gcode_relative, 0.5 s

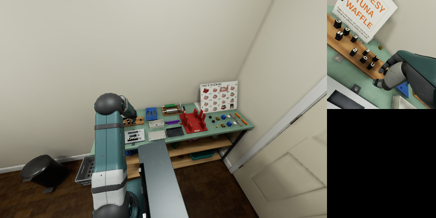R -5 -612 68, -1 1 -100, -11 -99 -1, 12, tips 15 28 124, 15 66 125, 6 43 74. Base. Head -105 41. Camera -82 91 797, -20 -73 -66, -97 26 0

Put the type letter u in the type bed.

G91 G1 X-0.3 Y-18.7 Z-0.3 A-0.2 B-0.4 C-0.4 S11.5
